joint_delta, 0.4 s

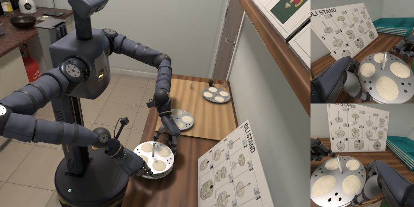R joints 49 101 -74 130 -141 31 -84, 431 -377 867, 21 40 -89, 90 -44 2, 68, tips 14 -11 123, 13 100 125, 6 44 74, -10 40 66, -21 38 55. L joints 77 -1 -91 82 53 -48 76, 496 -246 868, -19 -41 -89, -89 45 -1, 66, tips 12 9 123, 12 -101 125, 6 -44 74, -10 -40 66, -21 -37 54. Torso joints 627. Base. Camera 573 -967 1617, -14 80 -58, 98 21 5

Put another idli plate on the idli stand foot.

R493520495495507470490497t505503501i502498501m499500500r500500500l500500500 L500520503513507505489497t505498501i502502501m500500500r500500500l500500500 B500500500
